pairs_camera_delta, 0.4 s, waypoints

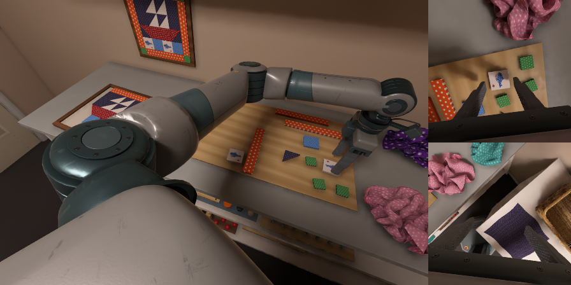R 538 290 156, 0 64 77, 32 73 -61, 128. L 412 63 632, 0 64 77, -42 69 -58, 69. Base. Head 52 50. Camera 581, 0 -64 -77

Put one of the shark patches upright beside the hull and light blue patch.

R: position x=+0 y=+0 z=+0 rotation rx=+0.0 ry=+0.0 rz=+0.0 | L: position x=+0 y=+17 z=+20 | base forward=+0 left=+0 turn_left=+0.0 | head pan=-0.1 tilt=+0.0
